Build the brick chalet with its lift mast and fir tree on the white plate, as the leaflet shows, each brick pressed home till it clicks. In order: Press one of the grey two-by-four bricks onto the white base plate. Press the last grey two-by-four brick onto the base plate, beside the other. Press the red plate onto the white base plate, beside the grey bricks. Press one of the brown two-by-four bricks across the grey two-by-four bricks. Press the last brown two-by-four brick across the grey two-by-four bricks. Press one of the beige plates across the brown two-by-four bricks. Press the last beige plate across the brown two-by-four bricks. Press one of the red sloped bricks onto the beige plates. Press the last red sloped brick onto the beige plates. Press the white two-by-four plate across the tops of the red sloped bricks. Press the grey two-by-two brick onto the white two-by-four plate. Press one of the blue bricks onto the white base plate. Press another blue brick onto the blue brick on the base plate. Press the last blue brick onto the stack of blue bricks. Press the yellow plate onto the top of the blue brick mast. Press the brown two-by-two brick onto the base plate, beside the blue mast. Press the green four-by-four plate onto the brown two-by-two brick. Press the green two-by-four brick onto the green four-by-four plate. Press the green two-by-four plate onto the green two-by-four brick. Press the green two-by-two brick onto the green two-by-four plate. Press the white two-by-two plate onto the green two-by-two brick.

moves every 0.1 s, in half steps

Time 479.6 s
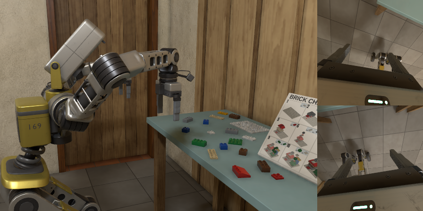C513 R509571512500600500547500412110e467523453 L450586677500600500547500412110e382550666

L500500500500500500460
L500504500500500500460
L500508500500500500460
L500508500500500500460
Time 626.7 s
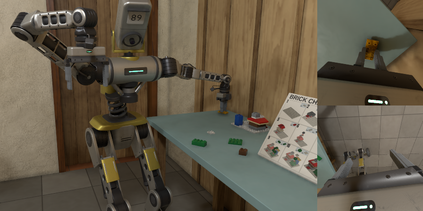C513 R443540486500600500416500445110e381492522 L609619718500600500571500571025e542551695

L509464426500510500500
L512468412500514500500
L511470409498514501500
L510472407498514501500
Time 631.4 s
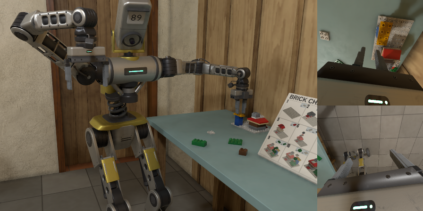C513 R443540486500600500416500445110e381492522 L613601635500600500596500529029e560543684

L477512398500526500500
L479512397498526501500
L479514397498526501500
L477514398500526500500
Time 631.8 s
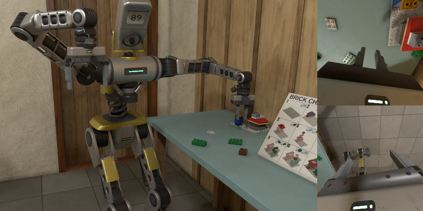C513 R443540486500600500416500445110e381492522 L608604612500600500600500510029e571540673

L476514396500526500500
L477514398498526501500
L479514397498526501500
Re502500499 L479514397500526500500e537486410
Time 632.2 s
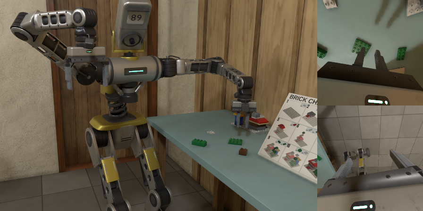C513 R443540486500600500416500445110e381492522 L603607589499600500599501489029e582538656

L479512397499526498500
L479510397497524499500
L477514398498524501500
L478514401500526500500
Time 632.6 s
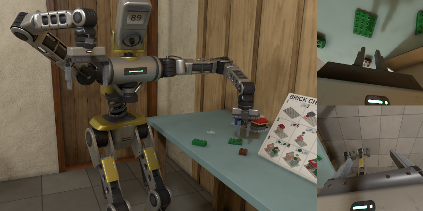C513 R443540486500600500416500445110e381492523 L598610565500600500595500470029e587536634

L481512413500522500500
L484510429498518501500
L489506453497512499500
L494502472499508498500
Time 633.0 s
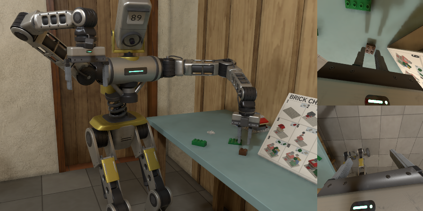C513 R443540486500600500416500445110e381492523 L594612550500600500590500457029e587537619

L498502488
hold
L500500500
hold
hold
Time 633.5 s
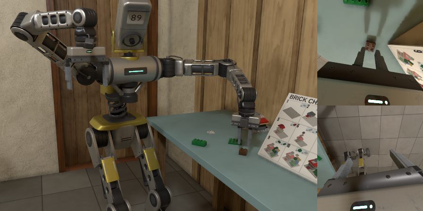C513 R443540486500600500416500445110e381492523 L594612548500600500590500456029e587537617

L500510500
L500520500500502500500
L500526500
L500526500
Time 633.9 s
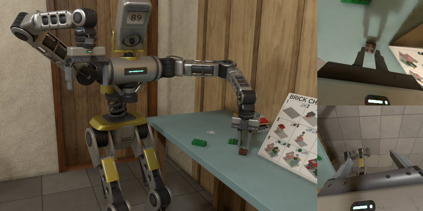C513 R443540486500600500416500445110e381492523 L594616548500600500589500455029e587539617

L500522500
L500514500
hold
hold
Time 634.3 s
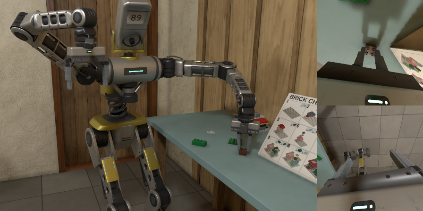C513 R443540486500600500416500445110e381492523 L594619548500600500589500455029e587540616

L500502500500500500471
hold
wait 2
L501500502
L501486504e501488504
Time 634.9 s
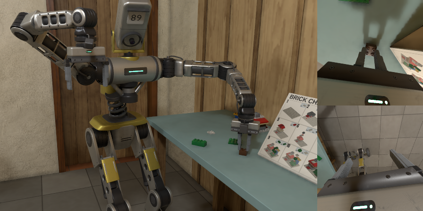C513 R443540486500600500416500445110e381492523 L594619548500600500589500455025e587540616

L503468514500498500500e504482516
L513460542500490500500e504480550
L525466574500484500500e505486577
L531470591501480502500e500490592
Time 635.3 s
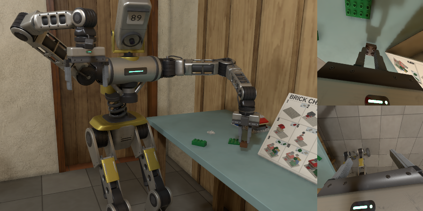C513 R443540486500600500416500445110e381492522 L597611557500600500592499461025e587536626

L530472593501478502500e495496589
L530474593502478499500e488496588
L532474593502478499500
L532474593500480500500
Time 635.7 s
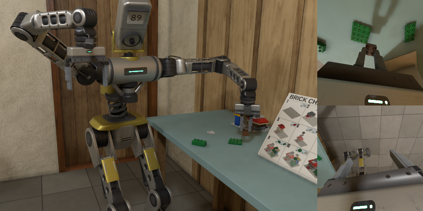C513 R443540486500600500416500445110e381492522 L604605578500600500597500477025e585536646

L530474593500480500500
L530472593501478502500
L530474593503478501500
L532474593502480499500
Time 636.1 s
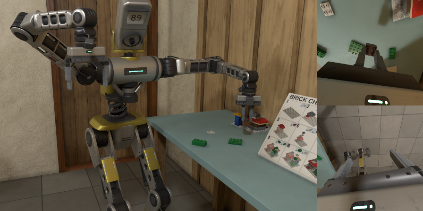C513 R443540486500600500416500445110e381492523 L611599599500600500600500493025e578538663

L532474593500480500500
L532472593500478500500
L530472593502478499500
L530476593502478499500e470516535
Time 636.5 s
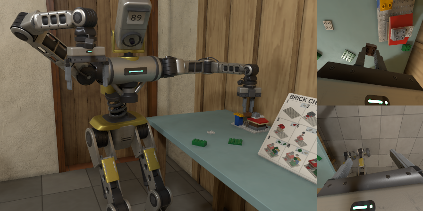C513 R443540486500600500416500445110e381492523 L617593620500600499600500509025e570541675

L533480594500478500500e472520529
L533488594500480500500
L531500595502480499500
L530522591502478499500
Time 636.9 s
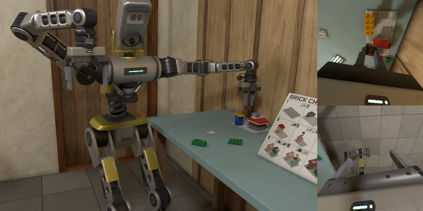C513 R443540486500600500416500445110e381492523 L624591641500600499597500526025e565544681

L529544583500480500500
L528558577500482500500
L524562570502484499500e495506504
L518560555502488499500e499512498
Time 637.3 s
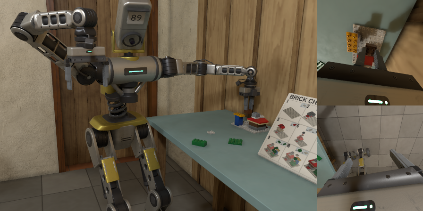C513 R443540486500600500416500445110e381492523 L630602658499600500592501539025e563545682

L513552540500492500500e503504497
L508538521499496498500e504498499
L502526506e502502499
L500516500e499506498
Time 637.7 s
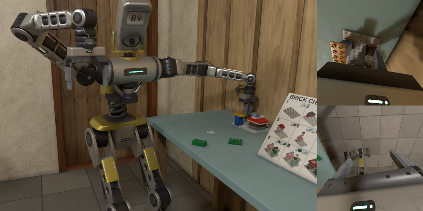C513 R443540486500600500416500445110e381492523 L632611664500600500590500543025e563546682

L500510500e502500499
Le502500499
L499500498
hold
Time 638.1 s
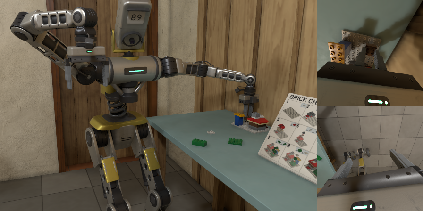C513 R443540486500600500416500445110e381491522 L632612664500600500590500543025e563546682

L500502500
hold
hold
L502508499501498502500
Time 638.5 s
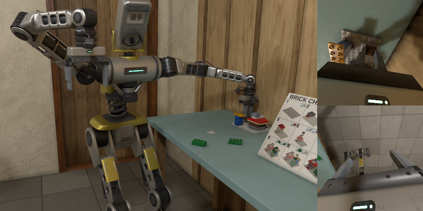C513 R443540486500600500416500445110e381491522 L632613664500600500590500543025e563546682

L502514499
L502512499502498499500
L500508500
L499506498
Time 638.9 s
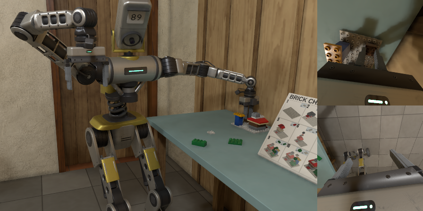C513 R443540486500600500416500445110e381491522 L632615664500600501590500544025e564546681

L500510500
L500518500
L500526500
L500528500
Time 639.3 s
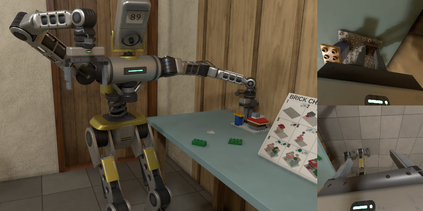C513 R442540486501600500416500445110e381491522 L632617664500600501590499544025e565545680

L501530502
hold
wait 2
L500514500
L500502500498500501510
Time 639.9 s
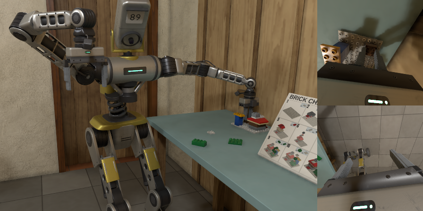C513 R443541486500600500416500445110e381491522 L632617664500600501590500544025e565545680

L500498500498500501507
hold
hold
L500496500
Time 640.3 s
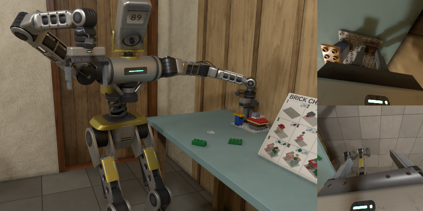C513 R443540486500600500416500445110e381491522 L632617664500600500590500544032e564545680

L500480500
L497460497
L493436486500504500500e491502510
L487422471500508500530e491500510
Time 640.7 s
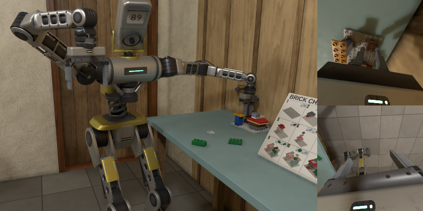C513 R443540486500600500416500445110e381492522 L632608662500600500590500543032e563545682

L476432447500514500500e492498507
L464452426501520502500e498502501
L459466413501524502500
L458476409500524500500
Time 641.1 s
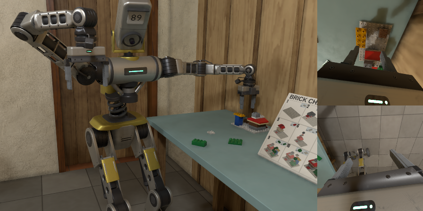C513 R443540486500600500416500445110e381492523 L625596647500600500596500530062e562545683

L457486407500524500500
L457498407501524502500
L458512409499524503500
L458526411498524501500
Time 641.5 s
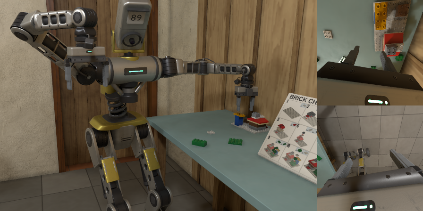C513 R443540486500600500416500445110e381492523 L615595627500600501599500511062e566543679

L457536413498524501500
L459540413498524501500
L460542415500524500500
L461542416500522500500
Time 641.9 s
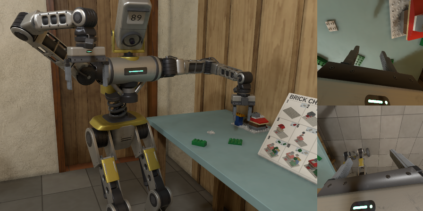C513 R443540486500600500416500445110e381492523 L606604607500600501600500493062e573540670

L461540416498522501500
L461540418498522501500
L467536427500520500500
Re502500499 L472528442500516500500e524492444
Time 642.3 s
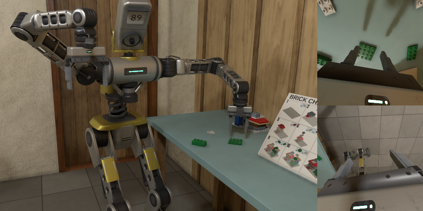C513 R443540486500600500416500445110e381492523 L598613590500600501597501476062e581538657

L482518462498510501500
L490510478497506499500
L494506489
hold
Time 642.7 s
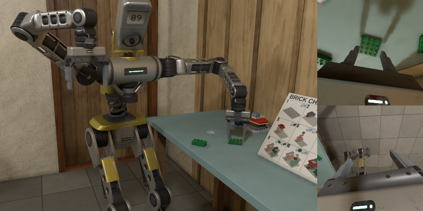C513 R443540486500600500416500445110e381492523 L595616584500600500596500471062e584538651

hold
hold
hold
L501510502501502502500
L499518503501504502500
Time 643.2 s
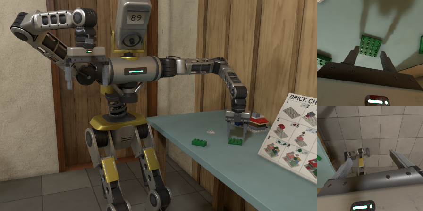C513 R443540486500600500416500445110e381492523 L595617584499600500595501470062e584538651

L499524503500504500500
L499524503
L501520502500502500500
L500512500
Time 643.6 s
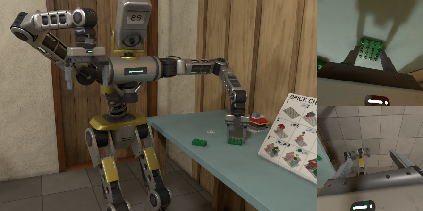C513 R443540486500600500416500445110e381492523 L595622584499600500595501468062e584539650

hold
hold
L500502500500500500460
L500502500500500500460
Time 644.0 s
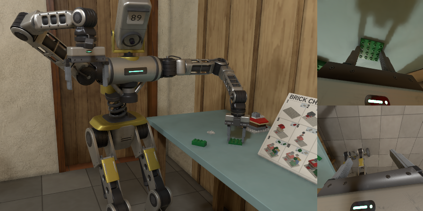C513 R443540486500600500416500445110e381492523 L595622584499600500595501468056e584539649

L500504500500500500490
L500504500500500500490
L500500500500500500490
L501484504
L504466511500496500500
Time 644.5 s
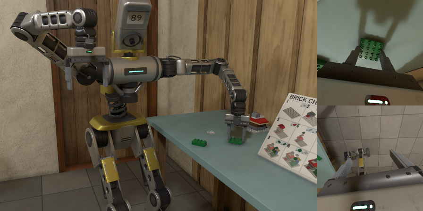C513 R443540486500600500416500445110e381492523 L595619585500600500595500468057e584538650

L518456538500488500500
L533454567500482500500
L539456582500478500500
L540456585500476500500
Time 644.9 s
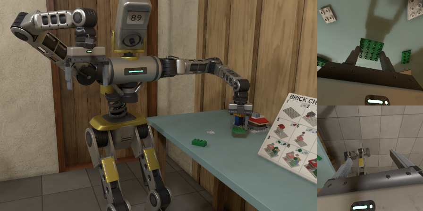C513 R443540486500600500416500445110e381492523 L602609599500600499598500483057e578539664

L542458585502476499500
L542458585503478501500
L539458584501478502500e466518540
L539458584500476500500
